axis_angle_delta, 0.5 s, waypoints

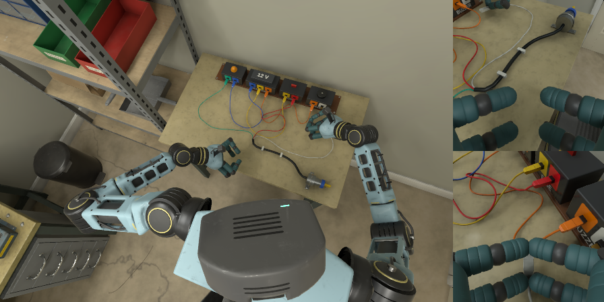R 550 -32 40, 33 68 -65, 90 -44 0, 0, tips 19 -6 109, 19 7 109, -19 8 109, -19 -8 109. L 317 171 83, 35 -74 -57, -91 -43 0, 18, tips 19 17 109, 19 -17 109, -19 -17 109, -19 17 109. Base. Camera 95 19 983, 25 22 -94, 34 -93 -13

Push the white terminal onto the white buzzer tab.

right position: 0.6 -1.4 0.6; rotation: 0.01 -0.02 -1.00 35.9; gripper: 0.1; thumb: 0.0 0.0 0.0; index: 0.0 -0.2 -0.2; middle: 0.0 -0.2 -0.2; ring: 0.0 0.2 -0.1
left position: 0.0 0.0 0.0; rotation: 0.77 -0.60 0.23 0.1; gripper: 1.8; thumb: 0.0 0.0 0.0; index: 0.0 0.0 0.0; middle: 0.0 0.1 0.0; ring: 0.0 -0.1 0.0
base: 0.0 0.0 0.0
